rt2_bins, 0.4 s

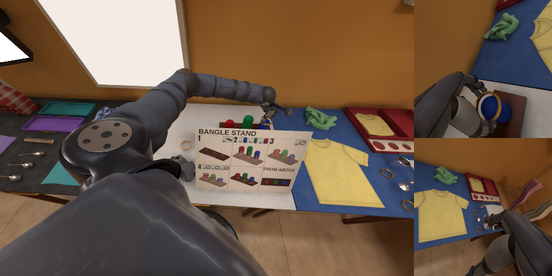R 503 -346 1182, 0 0 -100, 100 0 0, 96, tips 15 -12 123, 21 106 124, 4 106 125, -13 107 122, -28 104 102. L 678 179 894, 0 0 -100, -100 6 0, 54, tips 14 -12 124, 24 -82 125, 6 -81 125, -10 -43 56, -22 -42 51. Base. Head 45 55. Camera 101 51 1434, 41 40 -82, 71 -71 0

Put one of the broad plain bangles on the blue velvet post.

0 128 128 128 128 128 128 0 128 128 128 128 128 128 128 128 128 128 128 128 128 128 128 128 129 121 128 128 128 152 128 128 128 128 128 128 128 128 128 128 128 128 128 128 128 128 128 128 128 128
